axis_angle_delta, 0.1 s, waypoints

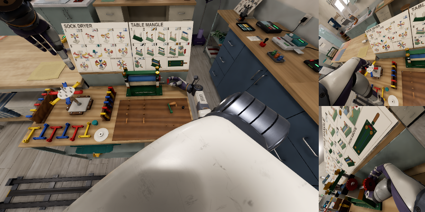R 532 -483 94, 58 81 -1, 80 -58 -17, 34, tips 15 22 124, 24 72 125, 6 71 125, -10 43 56, -22 42 51. L 563 -6 477, 0 0 -100, -100 0 0, 96, tips 15 12 123, 21 -106 124, 4 -106 125, -13 -107 122, -28 -104 102. Base. Head -39 57. Camera 105 -44 692, 42 -34 -84, -63 -78 0

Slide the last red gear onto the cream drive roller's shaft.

right position: 0.7 0.9 0.0; rotation: 0.56 -0.47 -0.68 0.2; gripper: 2.0; thumb: 0.2 1.3 -0.2; index: -0.1 -0.7 -0.1; middle: 0.0 -0.5 -0.2; ring: 0.0 0.0 0.0; little: 0.0 0.0 0.0
left position: 0.0 0.0 0.1
base: 0.0 0.0 0.0
head: -1.0 -0.7
